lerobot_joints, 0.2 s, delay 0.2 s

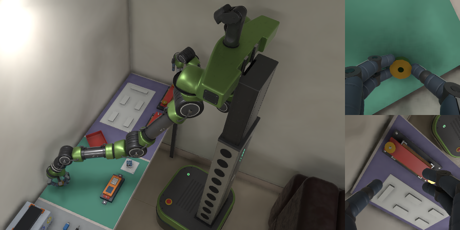R joints 4 -11 138 -20 -86 -151, 425 -277 1017, 12 1 -99, -79 60 -9, 58, tips 0 -39 145, 12 37 146, -12 37 146. L joints 38 30 55 -16 -48 -154, 557 622 828, -1 -1 -100, 54 84 -1, 22, tips 0 19 145, 12 -19 146, -12 -21 147. Torso joints 689. Base. Camera -318 1097 2445, 31 -57 -76, -84 -54 7
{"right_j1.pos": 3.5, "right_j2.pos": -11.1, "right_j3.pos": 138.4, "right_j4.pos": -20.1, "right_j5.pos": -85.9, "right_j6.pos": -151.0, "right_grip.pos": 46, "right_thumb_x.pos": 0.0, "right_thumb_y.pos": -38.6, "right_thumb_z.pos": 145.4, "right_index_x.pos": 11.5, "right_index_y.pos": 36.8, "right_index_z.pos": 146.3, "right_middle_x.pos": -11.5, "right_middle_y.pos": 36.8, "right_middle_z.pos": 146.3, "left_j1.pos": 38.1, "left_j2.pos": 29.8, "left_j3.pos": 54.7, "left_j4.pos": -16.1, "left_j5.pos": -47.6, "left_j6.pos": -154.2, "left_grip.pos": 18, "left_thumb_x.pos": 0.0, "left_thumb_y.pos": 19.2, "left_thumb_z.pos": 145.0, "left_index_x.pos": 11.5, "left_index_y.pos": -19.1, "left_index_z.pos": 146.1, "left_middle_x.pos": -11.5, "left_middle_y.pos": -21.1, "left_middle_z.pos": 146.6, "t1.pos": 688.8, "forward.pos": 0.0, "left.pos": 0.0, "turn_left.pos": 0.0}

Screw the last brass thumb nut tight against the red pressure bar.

{"right_j1.pos": 3.6, "right_j2.pos": -11.1, "right_j3.pos": 138.4, "right_j4.pos": -20.1, "right_j5.pos": -85.9, "right_j6.pos": -151.0, "right_grip.pos": 46, "right_thumb_x.pos": 0.0, "right_thumb_y.pos": -38.4, "right_thumb_z.pos": 145.4, "right_index_x.pos": 11.5, "right_index_y.pos": 36.7, "right_index_z.pos": 146.4, "right_middle_x.pos": -11.5, "right_middle_y.pos": 36.7, "right_middle_z.pos": 146.3, "left_j1.pos": 35.4, "left_j2.pos": 22.5, "left_j3.pos": 77.8, "left_j4.pos": -13.7, "left_j5.pos": -63.1, "left_j6.pos": -158.3, "left_grip.pos": 6, "left_thumb_x.pos": 0.0, "left_thumb_y.pos": 7.4, "left_thumb_z.pos": 140.6, "left_index_x.pos": 11.5, "left_index_y.pos": -9.7, "left_index_z.pos": 142.9, "left_middle_x.pos": -11.5, "left_middle_y.pos": -10.2, "left_middle_z.pos": 143.1, "t1.pos": 688.8, "forward.pos": 0.0, "left.pos": 0.0, "turn_left.pos": 0.0}
